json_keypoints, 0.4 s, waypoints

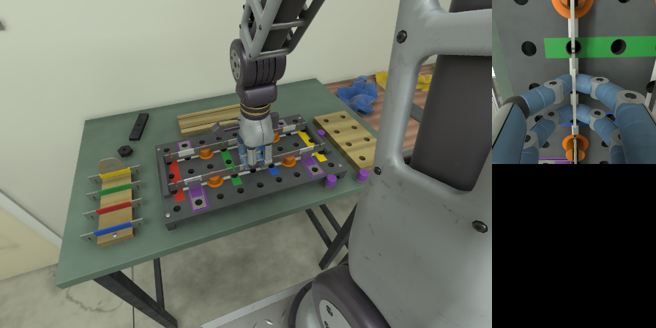R 665 10 39, 0 0 -100, 100 0 0, 0, tips 18 -6 146, 18 6 146, -18 6 145, -18 -6 145. Camera 300 163 461, 64 -23 -73, -34 -94 0
{"arm": {"points": [664.4, 9.9, 159.5, 654.6, 10.2, 39.4, 674.6, 10.1, 39.5], "thumb": [18.2, -5.6, 145.5], "index": [18.4, 6.4, 145.5], "middle": [-18.4, 6.1, 145.3], "ring": [-18.4, -5.9, 145.1]}}

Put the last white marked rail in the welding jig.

{"arm": {"points": [664.4, 9.9, 157.4, 654.8, 10.2, 37.3, 674.8, 10.2, 37.4], "thumb": [18.2, 2.4, 141.5], "index": [18.4, -6.6, 139.5], "middle": [-18.4, -5.9, 139.3], "ring": [-18.4, 6.1, 139.1]}}
